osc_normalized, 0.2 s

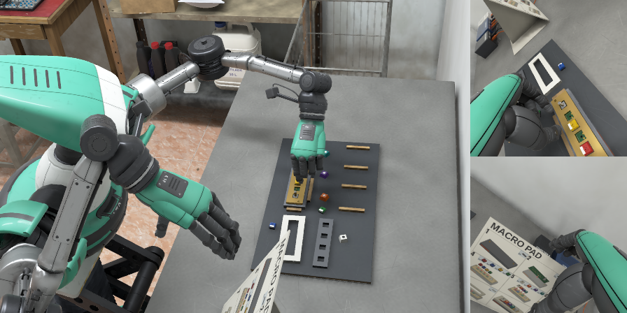R 468 -278 387, 0 0 -100, 100 0 0, 96, tips 15 -12 123, 21 106 124, 4 106 125, -13 107 122, -28 104 102. L 540 217 74, 1 0 -100, 5 100 0, 10, tips 15 -29 125, 15 -64 126, 6 -43 74, -10 -40 66, -22 -39 60. Base. Camera 743 -859 1077, -25 72 -65, 97 24 -10

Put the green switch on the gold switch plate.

[0.000, 0.000, 0.000, 0.000, 0.000, 0.000, -1.00, 0.000, 0.000, 0.000, 0.000, 0.000, 0.000, 0.000, 0.000, 0.000, 0.000, 0.000, 0.000, 0.000, 0.000, 0.000, 0.151, -0.160, 0.008, -0.003, -0.002, -0.255, 0.80, 0.000, 0.000, 0.000, 0.000, 0.000, 0.000, 0.000, 0.000, 0.000, 0.000, 0.000, 0.000, 0.000, 0.000, 0.000, 0.000, 0.000, 0.000]
